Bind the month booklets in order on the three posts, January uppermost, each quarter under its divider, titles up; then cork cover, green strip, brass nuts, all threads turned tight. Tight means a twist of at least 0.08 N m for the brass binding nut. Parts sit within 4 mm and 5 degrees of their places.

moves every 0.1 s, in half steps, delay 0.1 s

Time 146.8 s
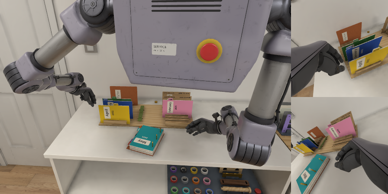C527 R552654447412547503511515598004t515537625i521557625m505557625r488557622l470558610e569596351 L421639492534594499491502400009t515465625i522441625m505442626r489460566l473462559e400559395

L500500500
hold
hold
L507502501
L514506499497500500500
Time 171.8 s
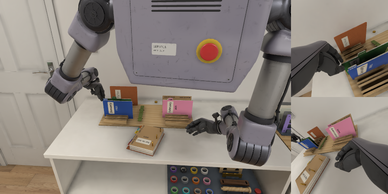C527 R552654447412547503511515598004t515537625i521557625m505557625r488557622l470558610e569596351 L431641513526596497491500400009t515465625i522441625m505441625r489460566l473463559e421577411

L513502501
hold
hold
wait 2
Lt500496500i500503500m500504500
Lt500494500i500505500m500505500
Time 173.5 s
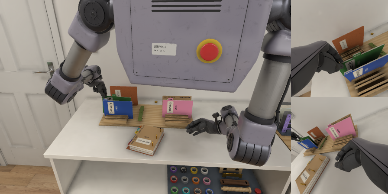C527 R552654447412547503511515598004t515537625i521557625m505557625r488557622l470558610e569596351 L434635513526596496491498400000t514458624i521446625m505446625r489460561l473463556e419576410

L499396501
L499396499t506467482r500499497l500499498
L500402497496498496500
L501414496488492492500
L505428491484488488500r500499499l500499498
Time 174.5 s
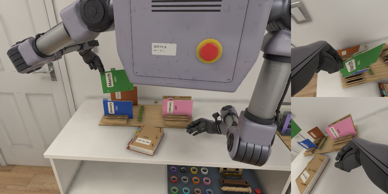C527 R552654447412547503511515598004t515537625i521557625m505557625r488557622l470558610e569596351 L437596506541589482506478403000t515458624i521446625m505447625r488458556l472461551e396546411

L522508455474480481500
L525514452475482480500
L525516449475482480500
L525520449475480483500
L526524448475480483500
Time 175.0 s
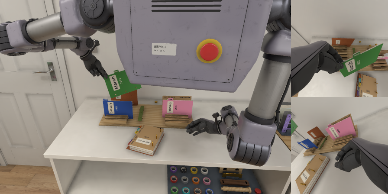C527 R552654447412547503511515598004t515537625i521557625m505557625r488557622l470558610e569596351 L445598493561574472517453413000t515458624i521446625m505447625r488457555l472460550e390529410

L529528448475482483500e506406544
L529530448474480481500e512432543
L529532445475480483500e505482515
L527534441475482483500e490548464
L529538439475482483500e486596430
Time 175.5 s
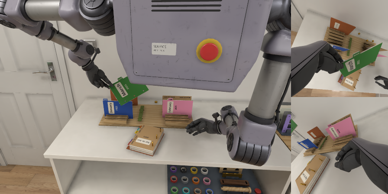C527 R552654447412547503511515598004t515537625i521557625m505557625r488557622l470558610e569596351 L453606479577556470522431431000t515458624i521446625m505447625r488457555l472460550e390511418

L532542442475482483500
L533546441474480481500
L533548438474480481500
L531550436475480483500
L531554439475482483500
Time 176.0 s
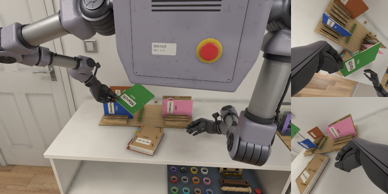C527 R552654447412547503511515598004t515537625i521557625m505557625r488557622l470558610e569596351 L462617462591534474519413454000t515458624i521446625m505447625r488457555l472460550e389537399

L531560439475482483500
L533562441475480483500
L531568439475480483500
L529572445480484487500
L524570457488492492500
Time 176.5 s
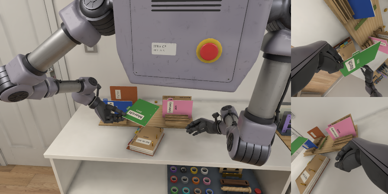C527 R552654447412547503511515598004t515537625i521557625m505557625r488557622l470558610e569596351 L472634444599511488509402481000t515458624i521446625m505447625r488457555l472460550e405564375

L517562470
L512550481
L505536491499500501500
L501524499
L500512500
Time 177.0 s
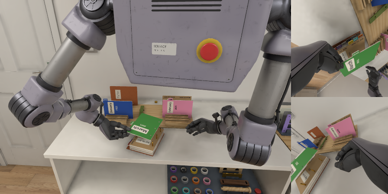C527 R552654447412547503511515598004t515537625i521557625m505557625r488557622l470558610e569596351 L476648438599508490507401485000t515458624i521446625m505447625r488457555l472460550e415574370

hold
hold
L499500501
hold
L501504499
L506512497500498497500
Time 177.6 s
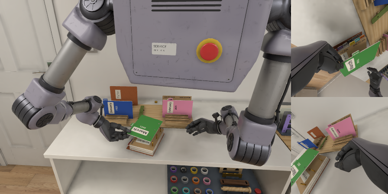C527 R552654447412547503511515598004t515537625i521557625m505557625r488557622l470558610e569596351 L476649438599509490507401485000t515458624i521446625m505447625r488457555l472460550e416575370

L508518497500498494500
L510520498497498494500
L508518500
L504518498500500497500
L501514499501500501500
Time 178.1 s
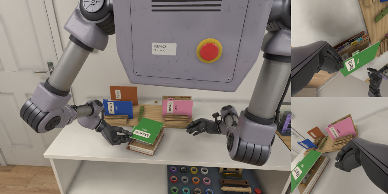C527 R552654447412547503511515598004t515537625i521557625m505557625r488557622l470558610e569596351 L478654438599505491504401486000t515458624i521446625m505447625r488457555l472460550e421579370

L503506500503500508500
L501502499505500513500
L503500497508500515500
L504500498508500518500
L506498497508498518500
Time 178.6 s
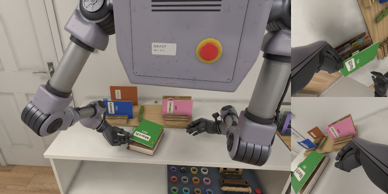C527 R552654447412547503511515598004t515537625i521557625m505557625r488557622l470558610e569596351 L478656437598515491513403482000t515458624i521446625m505447625r488457555l472460550e423579367

L504498498508498515500
hold
hold
hold
Lt503482493i499510496m500508496
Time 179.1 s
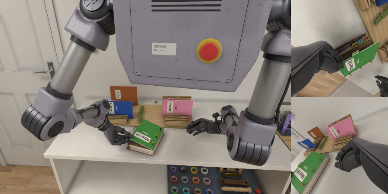C527 R552654447412547503511515598004t515537625i521557625m505557625r488557622l470558610e569596351 L479656437597524493522405478000t515458624i521446625m505447625r488457555l472460550e426580363

L501500501t499500500i500501500m500501500
L501498501499500501500t500501500i500499500m500499500
hold
L500500500t500500499i500499499m500499499
L497500500i500499500m500499500
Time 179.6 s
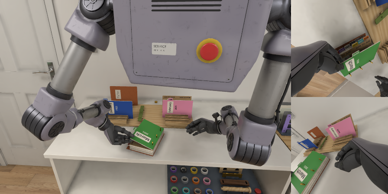C527 R552654447412547503511515598004t515537625i521557625m505557625r488557622l470558610e569596351 L479656437597525493523405479001t515461625i521444625m505445625r488457555l472460550e426580363

L487500502t500503500i500496500m500496500
L473500503t500504500i500496500m500496500
L459496503t500503500
L454492506503500500500i500499500
L458476510510504501500i500501500m500501500r500501501l500500501
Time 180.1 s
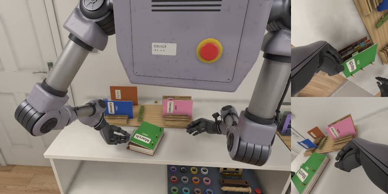C527 R552654447412547503511515598004t515537625i521557625m505557625r488557622l470558610e569596351 L471655438597525493523405478009t515464624i522439625m505441625r488457555l472460550e418575366

L471460517517508502500t500501500i500502500r500501505l500501504
L491450530524512503500r500501505
L506448544528514504500r500501505l500501504
L519450556531514504500m500499500r500501505l500501505
L528454561533514503500r500501505
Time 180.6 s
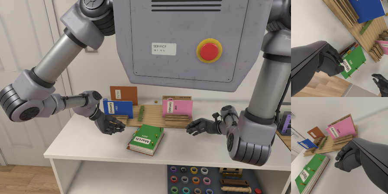C527 R552654447412547503511515598004t515537625i521557625m505557625r488557622l470558610e569596351 L469644446595530489523412458008t515465624i521441625m505442625r488459561l473461555e409568369

L538456565533516503500r500501504l500501504
L542462566531514504500
L547464570533514506500
L548468572533514506500
L551472571531514504500
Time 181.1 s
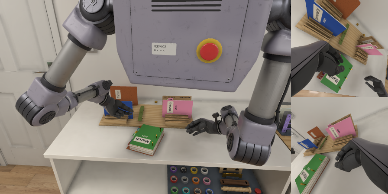C527 R552654447412547503511515598004t515537625i521557625m505557625r488557622l470558610e569596351 L481633466591539486518433428009t515465624i521441625m505441625r489460566l473462560e419579376

L554476571531514504500
L555480570531514504500
L555482570531514504500
L555488570531514504500
L555494567531514504500
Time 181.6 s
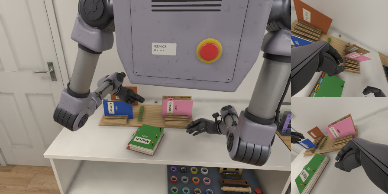C527 R552654447412547503511515598004t515537625i521557625m505557625r488557622l470558610e569596351 L494628484588546486509455411009t515465624i521441625m505441625r489460566l473462560e436589386

L555500564531514504500
L555508561533514506500
L550518554533512506500
L546530548531512504500
L535540535527512503500
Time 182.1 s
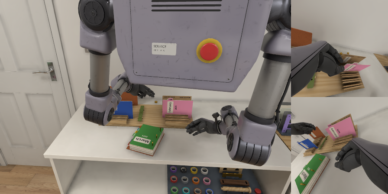C527 R552654447412547503511515598004t515537625i521557625m505557625r488557622l470558610e569596351 L508630501584554489498484401009t515465624i521441625m505441625r489460566l473462560e455594399

L525544523523510505500
L517540511516506504500
L517532502509502502500
L511518500504500501500
hold
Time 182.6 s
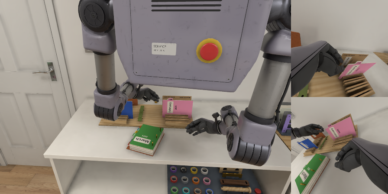C527 R552654447412547503511515598004t515537625i521557625m505557625r488557622l470558610e569596351 L515641505582557493491500400009t515465624i521441625m505441625r489460566l473462560e463594406

hold
hold
hold
L507500498
L514502499
L518504498501500499500
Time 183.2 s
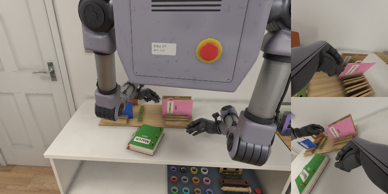C527 R552654447412547503511515598004t515537625i521557625m505557625r488557622l470558610e569596351 L516641505582557493491500400009t515465624i521441625m505441625r489460566l473462560e464595406

L521504498
L524506498
L530508497
L530508497
L521504498
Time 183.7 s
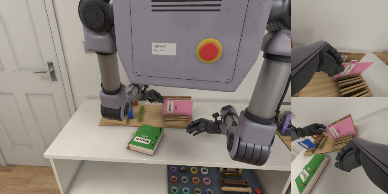C527 R552654447412547503511515598004t515537625i521557625m505557625r488557622l470558610e569596351 L523643504582557493491501400009t515465624i521441625m505441625r489460566l473462560e470595405

L511502500
hold
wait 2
Lt500498500i500502500m500503500
Lt500496500i500504500m500504500
Lm500504500
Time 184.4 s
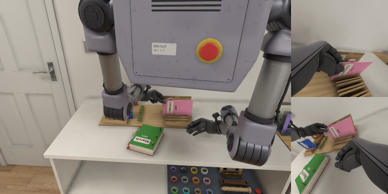C527 R552654447412547503511515598004t515537625i521557625m505557625r488557622l470558610e569596351 L525643504582557493491501400008t515465624i521442625m505441625r489460566l473462560e471595406

Lt500496500i500504500m500505500
Lt500497500i500504500m500505500
Lt500501500i500504500m500502500
Lt501488496i500505498m500505497r500500499l500500499
Lt503474488i499510495m500510493r500500497l500500497
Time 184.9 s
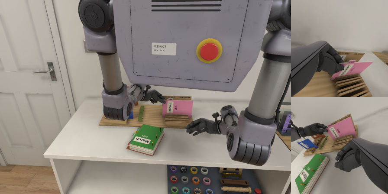C527 R552654447412547503511515598004t515537625i521557625m505557625r488557622l470558610e569596351 L525643504582557493491501400001t515462625i521447626m505447626r489460566l473462560e471595406

Lt505464481i499515492m500515491
Lt505467482m500515491r500500497
Li499517492m500516491r500500497l500500498
Ll500500498
L500494500r500500497l500500498
L500486500r500499497l500500498
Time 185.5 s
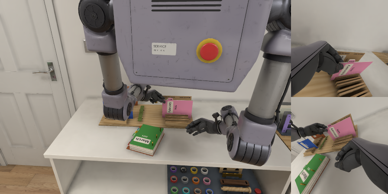C527 R552654447412547503511515598004t515537625i521557625m505557625r488557622l470558610e569596351 L525643504582557493491501400000t514459623i521447625m505447625r489460561l473462555e471595405

L500470500
L501450499r500499498l500499498
L498440496496498499500
L494446492488492492500r500499498l500499498
L487462485482486487500
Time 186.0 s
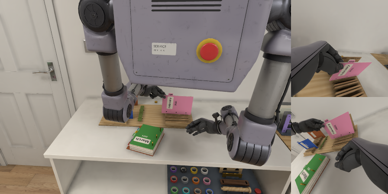C527 R552654447412547503511515598004t515537625i521557625m505557625r488557622l470558610e569596351 L524632504582556493493498400000t514459623i521447625m505447624r488459557l473461553e471596402

L479480473477482484500
L473494462475480483500t506469483r500499499l500499499
L467500456475478483500
L464504451475480483500
L464506448475480483500
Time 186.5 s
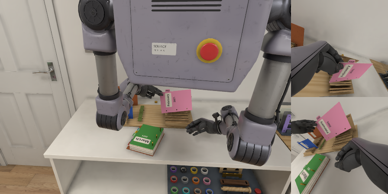C527 R552654447412547503511515598004t515537625i521557625m505557625r488557622l470558610e569596351 L518627495590543499509477403000t515459623i521446625m505447624r488457555l472460551e465596388

L461508445474480481500
L459510444475480483500
L459510444475480483500
L459512441475480483500
L458514439475480483500
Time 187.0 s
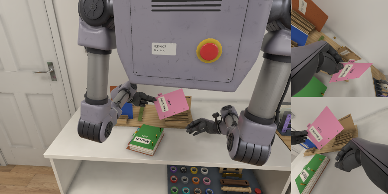C527 R552654447412547503511515598004t515537625i521557625m505557625r488557622l470558610e569596351 L508629481595529507521454413000t515459623i521446625m505447624r488457555l472460551e456594374

L456516438475480483500
L458516439477480484500
L458518439475480483500
L458518439475480483500
L458518439475480483500
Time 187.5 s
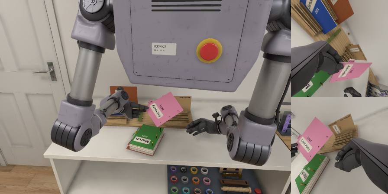C527 R552654447412547503511515598004t515537625i521557625m505557625r488557622l470558610e569596351 L495633463596516522527430434000t515459623i521446625m505447624r488457555l472460551e441585356

L459522441475480483500
L461522442475480483500
L462522444475480483500
L464524445477480484500
L465526449477480484500
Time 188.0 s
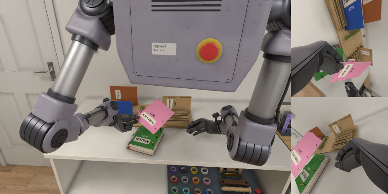C527 R552654447412547503511515598004t515537625i521557625m505557625r488557622l470558610e569596351 L485638449593508537525414455000t515459623i521446625m505447624r488457555l472460551e433576347

L470528453475480483500i499518491m500515492
L474528460477482484500
L480526468480484487500
L486522479481486488500
L494520489486490492500
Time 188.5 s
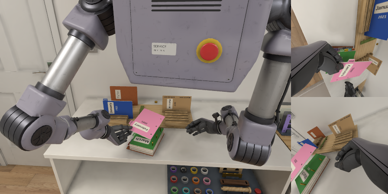C527 R552654447412547503511515598004t515537625i521557625m505557625r488557622l470558610e569596351 L477645438585504552518404479000t515459623i521447625m505448625r488457555l472460551e428570342

L497516494491492495500
L500512497496496496500
L500510500
hold
hold
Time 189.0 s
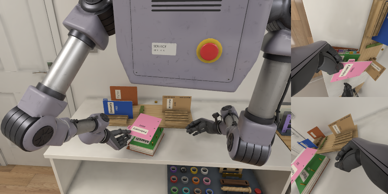C527 R552654447412547503511515598004t515537625i521557625m505557625r488557622l470558610e569596351 L476650436582504557514402488000t515459623i521447625m505448625r488457555l472460551e429571342

hold
L506504497499500501500
L511512497496502502500
L511516497496502502500
L510514498496502502500
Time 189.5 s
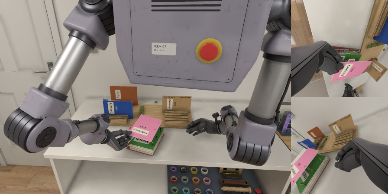C527 R552654447412547503511515598004t515537625i521557625m505557625r488557622l470558610e569596351 L477651436583506556514402489000t515459623i521447625m505448625r488457555l472460551e431572342

L508516497
L504516498499500501500
L503510500502500507500
L501502499503500514500
L504498498508500518500
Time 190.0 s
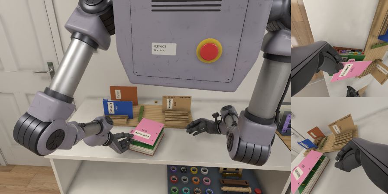C527 R552654447412547503511515598004t515537625i521557625m505557625r488557622l470558610e569596351 L479655435583509555517402491000t515459623i521447625m505448625r488457555l472460551e435574342

L504496498509500519500
L504498498509500519500
L504498498506500517500
L504498498505498510500t505469484i498519491m500515491
hold
